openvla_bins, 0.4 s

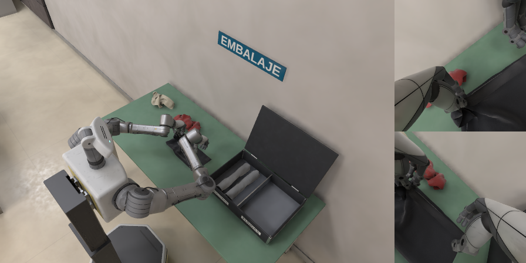R 11 115 1908, -10 74 66, 59 -49 64, 41, tips 14 22 134, 25 80 135, 6 79 136, -11 80 131. L -114 21 2034, -2 66 75, -73 50 -47, 0, tips 17 -42 135, 24 -55 136, 6 -56 137, -11 -51 132. Base. Camera 1603, 2 -67 -75

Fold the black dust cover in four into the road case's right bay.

131 130 125 128 130 131 102 128 128 128 128 128 128 128 128 128 128 128 128 122 126 117 128 127 127 0 128 128 128 128 128 128 128 128 128 128 128 128 128 128 128
